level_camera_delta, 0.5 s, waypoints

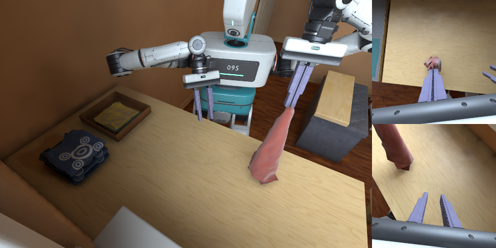R 76 505 543, 14 87 -48, -96 0 -27, 34. L 299 345 430, -8 97 -23, -96 -1 30, 2. Base. Camera 690, 0 71 70, 100 0 0

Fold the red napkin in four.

R502500501501502501500 L505510508500500499502 B500500500
